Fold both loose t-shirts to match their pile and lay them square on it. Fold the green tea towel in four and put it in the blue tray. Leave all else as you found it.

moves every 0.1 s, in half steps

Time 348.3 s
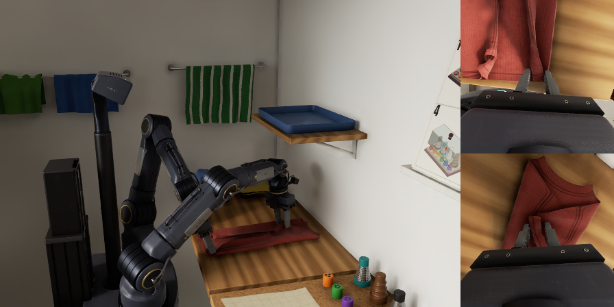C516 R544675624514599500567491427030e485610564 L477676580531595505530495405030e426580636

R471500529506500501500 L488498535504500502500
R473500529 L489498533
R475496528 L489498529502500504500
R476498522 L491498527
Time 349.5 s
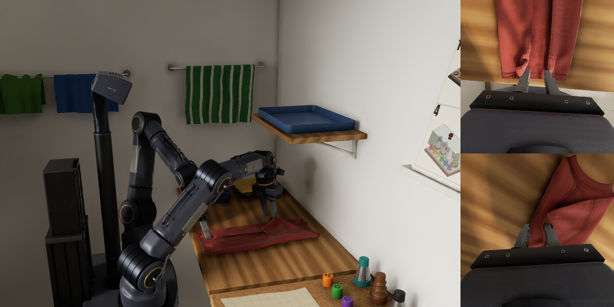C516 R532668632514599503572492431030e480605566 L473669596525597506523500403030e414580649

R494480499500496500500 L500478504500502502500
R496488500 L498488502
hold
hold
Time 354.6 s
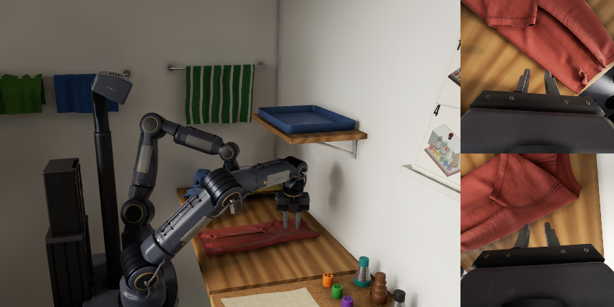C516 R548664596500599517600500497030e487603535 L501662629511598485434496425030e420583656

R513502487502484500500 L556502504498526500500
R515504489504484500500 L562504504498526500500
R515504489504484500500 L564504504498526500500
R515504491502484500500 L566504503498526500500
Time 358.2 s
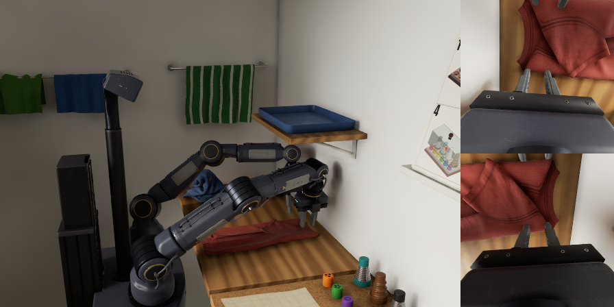C516 R564668609496598520596498529030e502615553 L557668640505598480404499471030e476612659

R498504498 L498504498
R500510498498500500503 L498510498502500500503
R502518498 L500518498
R502522498498500500505 L500522496502500500505
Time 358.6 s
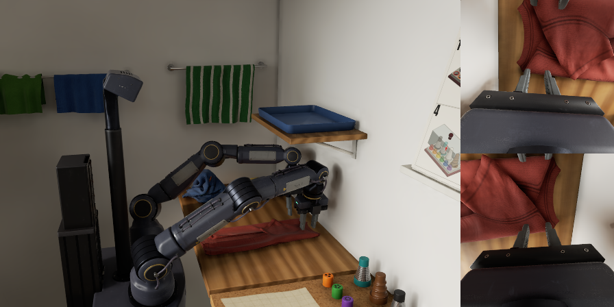C516 R565671609495598519596499529035e502616553 L557671640505598481404499471030e476613659

R503524494496500498500 L500524496504500500500
R503522494 L501522494
R502518496498502500500 L501518494502500500500
R500514498 L498514496
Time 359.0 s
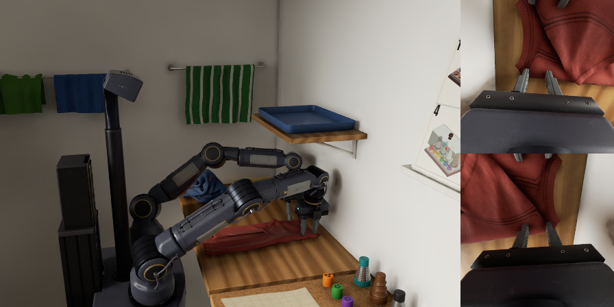C516 R566676609496598517596499528035e503617553 L558676639504598483404499471035e477614658

L498506498
R498500500
hold
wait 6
R498500502 L498500500
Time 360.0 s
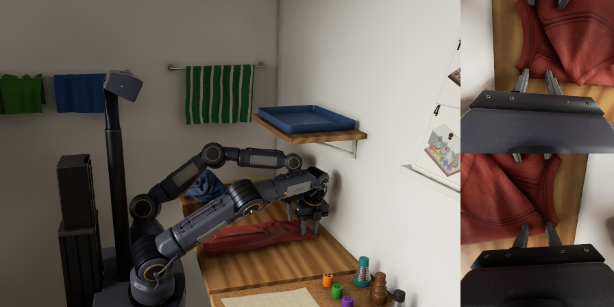C516 R566676609496598517596499528035e503617553 L558676639504598483404499471035e477614658

R498504502 L498504500
R498506502 L498506500
R498506500 L498506498
R496506500 L498506498
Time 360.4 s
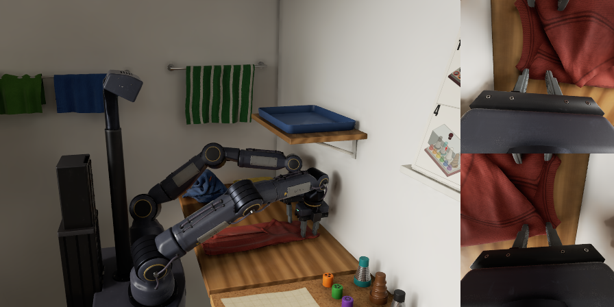C516 R566678609496598517596499528035e504618553 L558678638504598483404499471035e477614658

R496506500 L498506498
R498506500 L498506500
R498506502
R498506502500500500495 L498506498500500500496
hold
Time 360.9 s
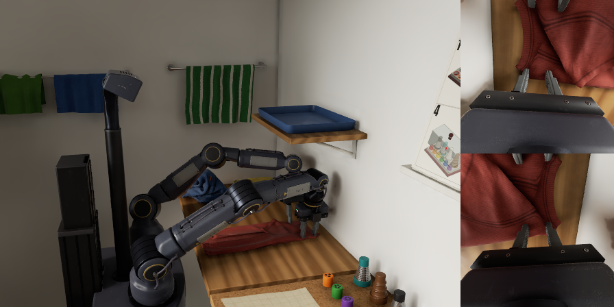C516 R565678609496598517596499528035e504618553 L558678638504598483404499471035e478614658

hold
L498508500
R498508500500498500496 L498506500500500500496
R496506500 L496506500
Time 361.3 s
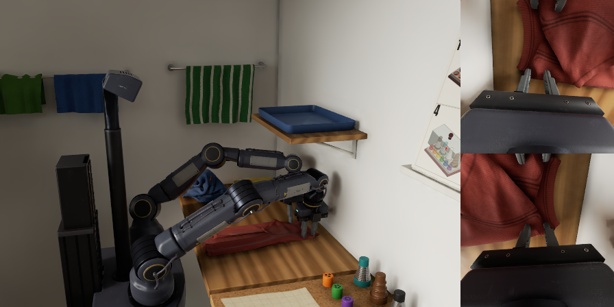C516 R565678609496598517596499529027e504618553 L558678638504598483404499471027e478614658

R494506499500500500495 L494506497500500500495
R494506497 L492506497
R494506497500500500496 L492506497500502500496
R492506499
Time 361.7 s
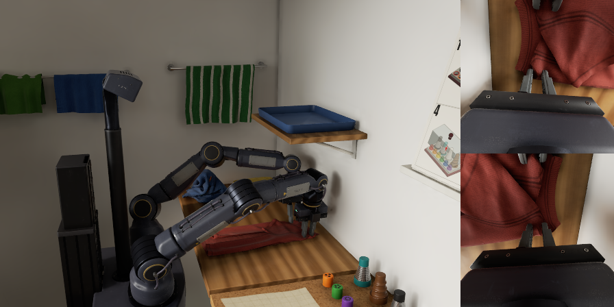C516 R564678609496598517596499529019e503617553 L557678638505598483404500471019e477613658

R492508499498500500496 L494506499500500502496
R492506497 L492506497
R492506497500500500495 L492506497502500500496
R492506497 L492506497
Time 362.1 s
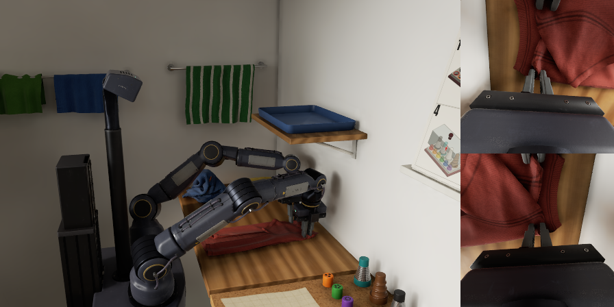C516 R563678609497598517596498529011e503616552 L556678638504599483404499471011e476613658

R492508497500500500497 L492506497500500500497
R492506499 L492506497
R492506499500500500497 L492508499500500502497
R492508497 L492506497
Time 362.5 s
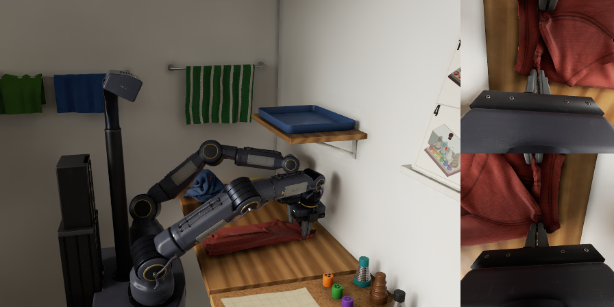C516 R563678608497598518596498529002e502615551 L555678637504598483404499471004e475612659

R492508497 L492506497
R492506497 L492506497
R492506497498500502500 L492508497
L494508499500500500490
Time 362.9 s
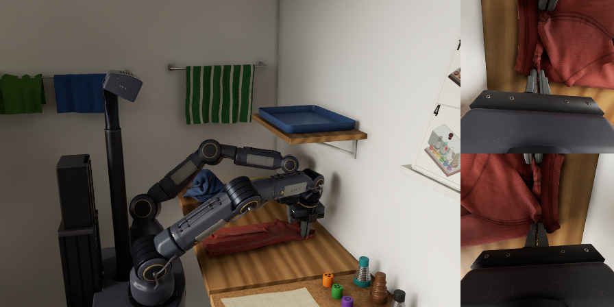C516 R562678608497598517596498529002e502614550 L554678637504598483404499471003e475611659

R496508500
L496506500
hold
L496508500
R496506500
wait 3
R494496499500500500500 L494496499500500500500
R494482499500500498500 L494484497500500498500
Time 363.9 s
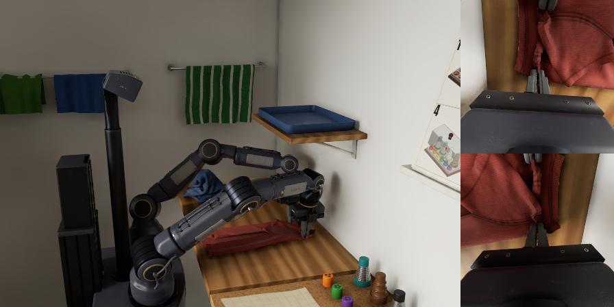C516 R562678608497598517596498528002e501614550 L554677637505598483404500471003e474610659

R490466499503500494500 L490466497501500494500
R486452497503502492500 L488452497501500492500
R482446496503502490500 L482448494501498490500
R478450496503502492500 L479452494503498492500
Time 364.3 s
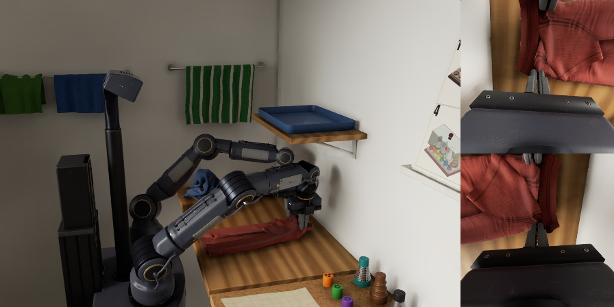C516 R560670608501598519596494528002e497608547 L553670636509598484405504470003e469605660

R473452491503502492500 L473452491503498492500
R467456489501502492500 L465456488501500492500
R459460488501502490500 L459458488501500490500
R457464488503502492500 L457464488501498490500
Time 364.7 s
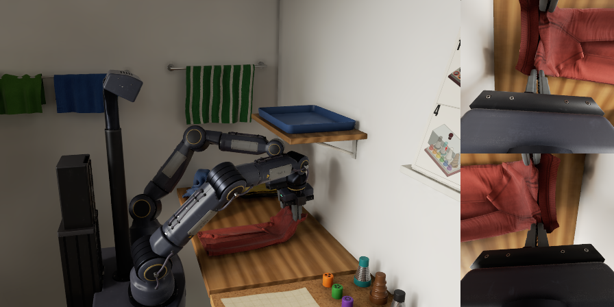C516 R554660606508598520596487526002e489599541 L546660634516598485405510469003e459596660

R457466486503500492500 L455466487501498492500
R457470486503500492500 L455470487501498494500
R453472487503502492500 L453472485501498494500
R449476485501502494500 L449476485501500492500
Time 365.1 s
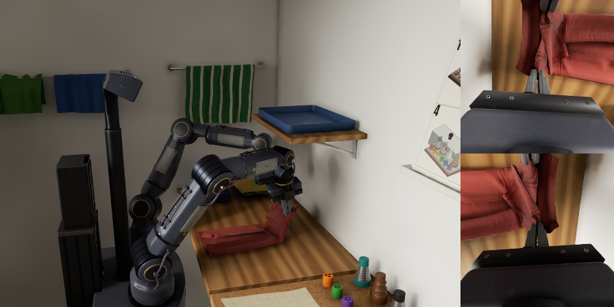C516 R543653603515596522595480525002e479592534 L536653631522597486407517468003e448589662

R449480485501502494500 L449480487501500492500
R449484485503502494500 L449484487503498492500
R449486485503500492500 L449486485503498492500
R449488485503500492500 L447488485501498494500
